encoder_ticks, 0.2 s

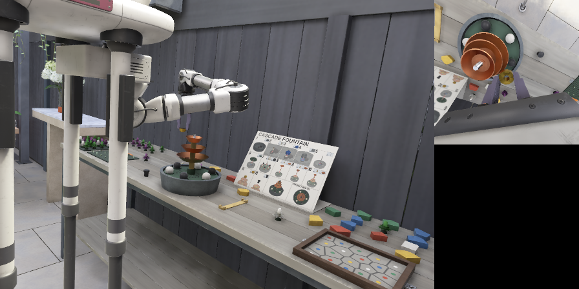R joints 38 101 -74 119 -73 98 -134, 611 163 268, 0 1 -100, -62 79 0, 29. Torso joints 690. Base. Camera -301 -890 446, 73 66 -17, 68 -72 11
2477,3197,1207,3399,1222,3163,520,29,690,0,0,2048

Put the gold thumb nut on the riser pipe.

2560,3200,1236,3402,1241,3185,351,24,690,0,0,2048
